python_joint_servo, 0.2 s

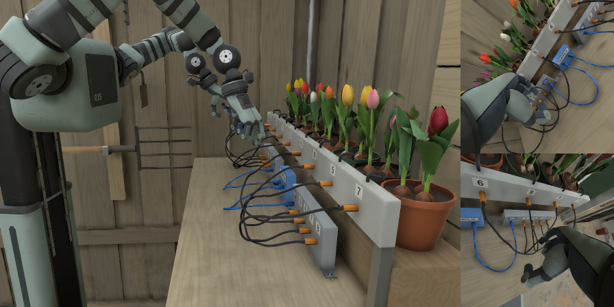R joints 135 -7 44 94 49 -25 51, 500 -14 1024, -16 28 -95, 69 -66 -31, 32, tips 13 8 92, 13 70 92, 5 36 62, -8 33 55. L joints 142 64 50 141 68 16 -18, 413 259 1038, 0 1 -100, -100 0 0, 13, tips 14 -22 91, 14 -57 92, 5 -37 63, -8 -34 56. Torso joints 773. Base. Camera 542 -795 1198, -10 96 -26, 99 10 -1
right.servo_j([2.350, -0.125, 0.761, 1.648, 0.862, -0.443, 0.898])
right.gripper.move(0.032)
right.move_thumb(0.013, 0.008, 0.092)
right.move_index(0.013, 0.070, 0.092)
right.move_middle(0.005, 0.036, 0.062)
right.move_ring(-0.008, 0.033, 0.055)
left.servo_j([2.478, 1.111, 0.878, 2.463, 1.188, 0.278, -0.319])
left.gripper.move(0.013)
left.move_thumb(0.014, -0.022, 0.091)
left.move_index(0.014, -0.057, 0.092)
left.move_middle(0.005, -0.037, 0.063)
left.move_ring(-0.008, -0.034, 0.056)
torso.move(0.773)
base.move(0.000, 0.000, 0.000)

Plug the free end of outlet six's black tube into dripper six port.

right.servo_j([2.440, -0.137, 0.763, 1.780, 0.875, -0.365, 0.856])
right.gripper.move(0.033)
right.move_thumb(0.012, 0.008, 0.092)
right.move_index(0.013, 0.069, 0.092)
right.move_middle(0.006, 0.036, 0.062)
right.move_ring(-0.008, 0.034, 0.055)
left.servo_j([2.478, 1.110, 0.878, 2.464, 1.188, 0.278, -0.318])
left.move_thumb(0.014, -0.021, 0.091)
left.move_index(0.015, -0.057, 0.092)
